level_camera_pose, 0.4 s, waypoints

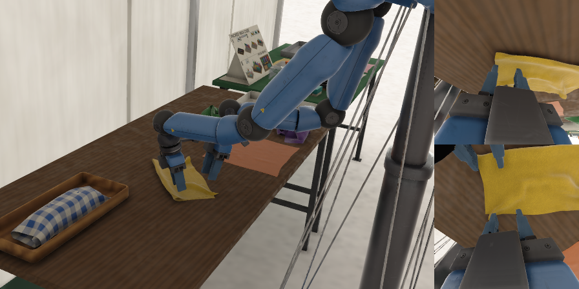R 31 771 1545, -23 97 -12, -46 0 89, 41. L -63 783 1477, 23 97 9, -37 0 93, 37. Base. Camera 1632, 3 40 92, 100 -7 0
R508693636477597488454500589041 L484696619523597509463500593037 B500500500

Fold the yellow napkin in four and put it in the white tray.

R506695630476597490462500592038 L484696619524597510462500592037
